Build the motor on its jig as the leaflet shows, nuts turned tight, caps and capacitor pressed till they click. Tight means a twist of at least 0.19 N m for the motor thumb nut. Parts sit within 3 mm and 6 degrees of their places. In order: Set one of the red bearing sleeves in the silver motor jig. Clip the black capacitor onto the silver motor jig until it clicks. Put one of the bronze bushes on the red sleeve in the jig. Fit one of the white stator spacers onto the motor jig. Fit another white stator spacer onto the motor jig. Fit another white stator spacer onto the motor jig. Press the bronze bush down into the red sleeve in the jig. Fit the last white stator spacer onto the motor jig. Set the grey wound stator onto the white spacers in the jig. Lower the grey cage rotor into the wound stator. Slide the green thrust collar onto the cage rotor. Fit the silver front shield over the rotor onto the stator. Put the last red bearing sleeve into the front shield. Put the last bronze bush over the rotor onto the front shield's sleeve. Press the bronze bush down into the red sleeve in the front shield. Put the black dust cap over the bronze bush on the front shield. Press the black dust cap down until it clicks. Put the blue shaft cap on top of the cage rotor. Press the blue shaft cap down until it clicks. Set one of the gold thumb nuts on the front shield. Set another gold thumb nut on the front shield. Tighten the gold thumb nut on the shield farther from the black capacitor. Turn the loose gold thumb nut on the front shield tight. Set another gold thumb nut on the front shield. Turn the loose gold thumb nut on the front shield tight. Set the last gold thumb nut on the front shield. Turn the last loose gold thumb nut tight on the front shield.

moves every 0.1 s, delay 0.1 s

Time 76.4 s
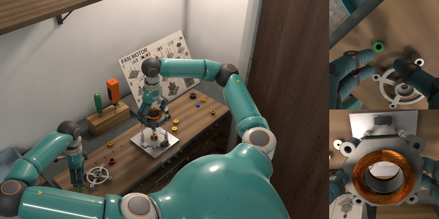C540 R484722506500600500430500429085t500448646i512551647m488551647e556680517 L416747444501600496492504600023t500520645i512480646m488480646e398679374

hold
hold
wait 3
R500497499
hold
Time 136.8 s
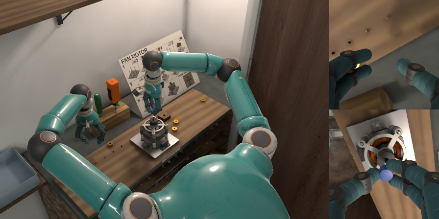C540 R484712504497600503449496586008t500487645i512511646m488513646e556673515 L423736487504600501402504482031t500525645i512476647m488476647e411671413

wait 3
R500508502503500499500
R501516502505500499500
R500516501
R500511501
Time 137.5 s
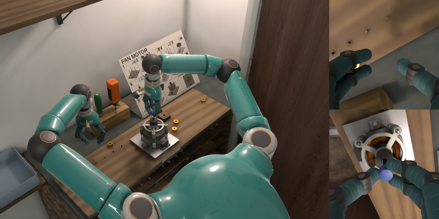C540 R484716505498600507448493585008t500487645i512511646m488513646e556674515 L423736487504600501402504482031t500525645i512476647m488476647e411671413

hold
R500502500
hold
hold
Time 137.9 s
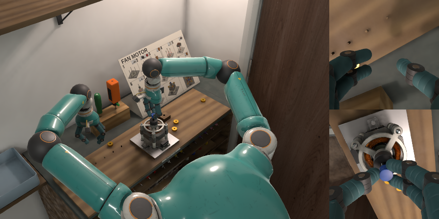C540 R484719505498600508449493585008t500487645i512511646m488513646e556675516 L423736487504600501402504482031t500525645i512476647m488476647e411671413

R500502499
R500504499
hold
hold
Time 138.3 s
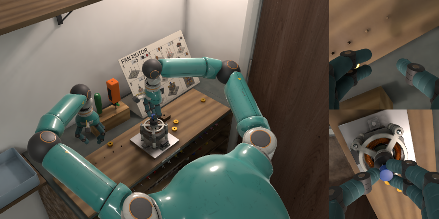C540 R484720505498600508449493585008t500487645i512511646m488513646e556676516 L423736487504600501402504482031t500525645i512476647m488476647e411671413

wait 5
Rt500504499i500497499m500496499
Rt500499500i500499500m500499500
Rt500499500i500502500m500502500
R500498500t500498500i500503500m500503500
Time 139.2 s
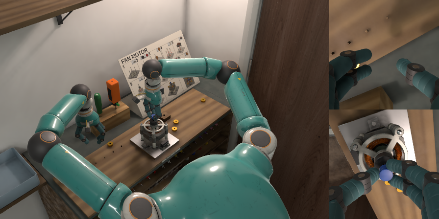C540 R484720505498600508449493585010t500485646i512511646m488513647e556676516 L423736487504600501402504482031t500525645i512476647m488476647e411671413

R500492499t500498500i500504500m500503500e501493498
R499486501
R495489508i500503500
R492496514t500499500
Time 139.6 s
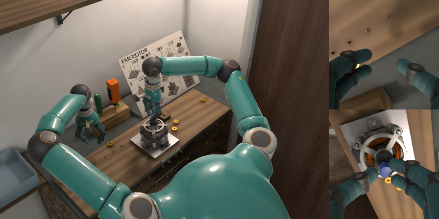C540 R484716505498600508449493585015t500484646i512514646m488516647e556674515 L423736487504600501402504482031t500525645i512476647m488476647e411670413

R494503511t500499500i500502500
R497506504
R499508500t500499500
R500510500
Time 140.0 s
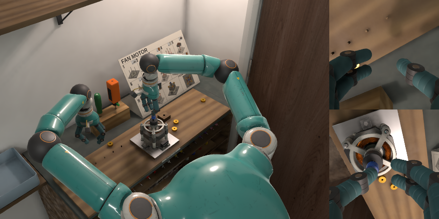C540 R482716509498600507449493585016t500483645i512517646m488517647e554674515 L423736487504600501402504482031t500525645i512476647m488476647e411671413

R500513501t500497501
R500515502t500495502
R500515502
Rt500493504
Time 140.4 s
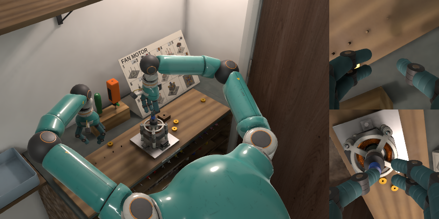C540 R482717508498600507448493585013t500486643i512517646m488517647e555675515 L423736487503600501402504482031t500525645i512476647m488476647e411670413

Rt500491505
Rt500490505
R500512503t500489505
R500506501t500488506
R500499499t500488506
R500494499t500488505
